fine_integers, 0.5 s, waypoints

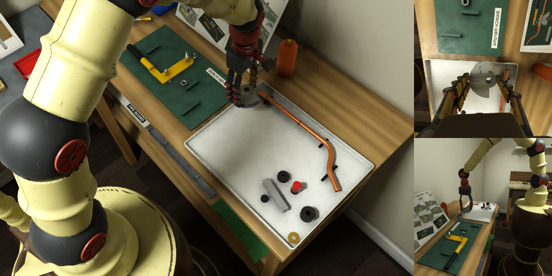R 602 23 112, -1 -1 -100, 100 -8 -1, 70. Camera 68 -328 943, 36 35 -86, 61 -79 -7
60226,2254,11231,23107,21246,-215,7024

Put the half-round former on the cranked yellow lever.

63384,22752,11430,23948,20279,-133,6107
